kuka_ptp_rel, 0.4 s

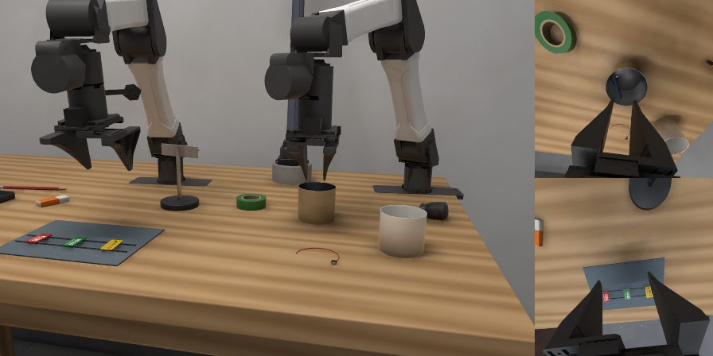R joints 1 30 69 86 90 2, 399 -294 115, -8 1 -100, 2 100 0, 75. L joints 37 26 79 75 90 33, 324 69 92, -1 0 -100, 7 100 0, 30. Camera 1173 92 281, -97 -13 -23, -13 99 0

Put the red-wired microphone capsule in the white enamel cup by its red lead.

L: PTP_REL {A1 -0.01, A2 0.42, A3 -2.44, A4 2.27, A5 0.04, A6 -0.74}
L: GRIP(23.0)
